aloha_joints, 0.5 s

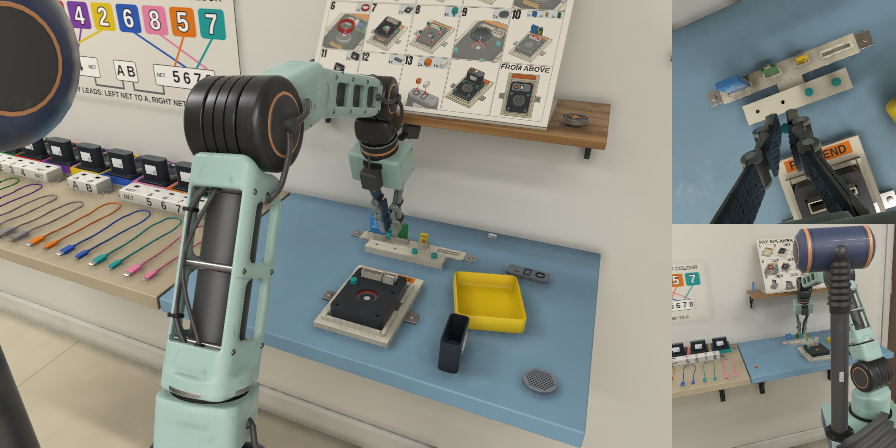R joints -28 24 -13 82 4 55 7, 617 182 87, 33 6 -94, 14 -99 -1, 10. Torso joints 143. Base. Camera -148 -317 578, 68 56 -48, 63 -77 -1
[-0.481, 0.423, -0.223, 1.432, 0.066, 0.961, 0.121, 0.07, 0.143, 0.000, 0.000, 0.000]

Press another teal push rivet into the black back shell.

[-0.689, 0.089, -0.280, 1.856, -0.165, 0.914, 0.622, 0.00, 0.143, 0.000, 0.000, 0.000]
